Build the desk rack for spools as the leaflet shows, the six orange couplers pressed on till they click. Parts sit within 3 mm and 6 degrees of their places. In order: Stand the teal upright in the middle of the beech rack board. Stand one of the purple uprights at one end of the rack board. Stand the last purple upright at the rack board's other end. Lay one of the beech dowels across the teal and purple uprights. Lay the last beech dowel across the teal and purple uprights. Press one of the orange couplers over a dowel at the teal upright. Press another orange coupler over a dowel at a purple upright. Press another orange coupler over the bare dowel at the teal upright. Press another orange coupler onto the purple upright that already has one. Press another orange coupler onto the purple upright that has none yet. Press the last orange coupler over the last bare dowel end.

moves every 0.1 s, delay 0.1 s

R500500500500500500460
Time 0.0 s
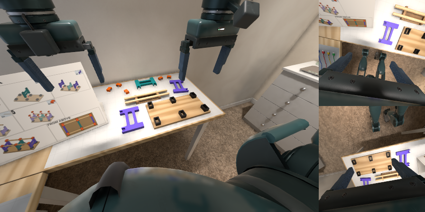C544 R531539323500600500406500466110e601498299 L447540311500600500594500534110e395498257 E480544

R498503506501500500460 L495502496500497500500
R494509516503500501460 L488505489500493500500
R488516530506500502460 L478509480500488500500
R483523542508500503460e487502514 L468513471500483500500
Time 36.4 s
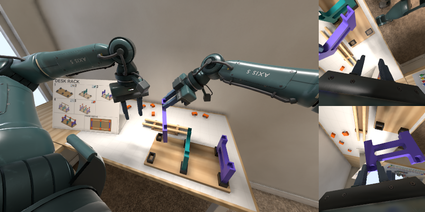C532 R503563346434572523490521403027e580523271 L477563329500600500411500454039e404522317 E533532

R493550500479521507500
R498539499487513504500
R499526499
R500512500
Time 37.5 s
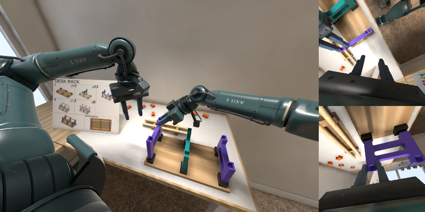C532 R501582346434572522469500405027e579530273 L477563329500600500411500454039e404522317 E533532

R500507502500500501500
R500510501
R500509500
hold
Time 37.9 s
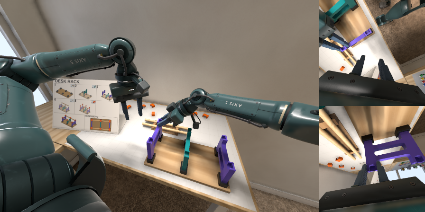C532 R502585346433571522469500405027e579533274 L477563329500600500411500454039e404522317 E533532

hold
hold
R500504500
R500507500
R500508500
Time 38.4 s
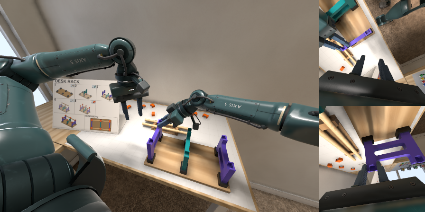C532 R502586346433571522469500405027e579533274 L477563329500600500411500454039e404522317 E533532

R499507500
hold
R500501500
hold
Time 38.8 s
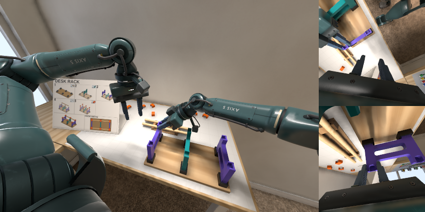C532 R502589346433571522469500405027e579535274 L477563329500600500411500454039e404522317 E533532

hold
R499501500500500500512
hold
hold
R500500500
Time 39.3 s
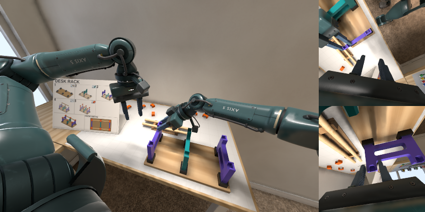C532 R501589346434572522469500405039e579535274 L477563329500600500411500454039e404522317 E533532

hold
hold
hold
hold
